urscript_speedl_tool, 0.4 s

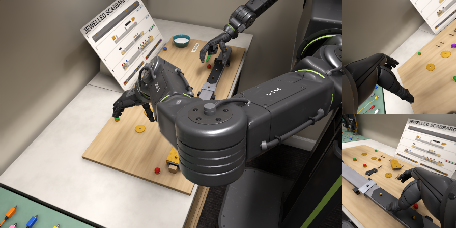R 153 641 921, -10 86 -50, -98 0 20, 71, tips 13 -1 104, 20 81 105, 5 83 105, -8 34 55, -18 33 50. L -117 560 548, 0 100 0, 93 0 -37, 81, tips 13 10 103, 18 -89 104, 3 -90 105, -11 -90 102, -24 -88 86. Base. Camera 744, -2 71 70, 100 3 0

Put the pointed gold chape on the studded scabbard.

speedl(in_tool([0.021, 0.111, 0.012, 0.44, -0.51, -1.14]), a=5) # right
rq_move(51) # right
set_thumb([-0.002, 0.004, 0.000]) # right
set_index([0.000, -0.005, 0.001]) # right
set_middle([0.000, -0.007, 0.000]) # right
set_ring([0.000, 0.000, 0.000]) # right
set_little([0.000, 0.000, 0.000]) # right
speedl(in_tool([0.000, 0.000, 0.000, 0.00, 0.00, 0.00]), a=5) # left
rq_move(0) # left
set_thumb([0.000, 0.000, 0.000]) # left
set_index([0.000, 0.000, 0.000]) # left
set_middle([0.000, 0.000, 0.000]) # left
set_ring([0.000, 0.000, 0.000]) # left
set_little([0.000, 0.000, 0.000]) # left
set_base([0.000, 0.000, 0.000])
